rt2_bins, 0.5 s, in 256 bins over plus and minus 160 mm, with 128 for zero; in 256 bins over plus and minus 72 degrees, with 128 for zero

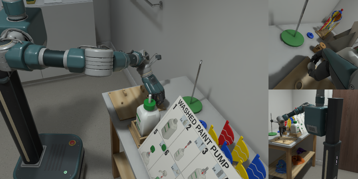R 640 -50 37, 6 3 -100, 62 -79 1, 24, tips 15 27 124, 24 66 125, 6 66 125, -10 40 61, -21 40 55. Base. Camera 499 -914 816, 3 77 -64, 100 -1 4

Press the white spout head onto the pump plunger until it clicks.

0 128 128 135 128 128 128 231 128 128 128 128 128 128 128 128 128 127 129 124 127 129 125 128 128 128
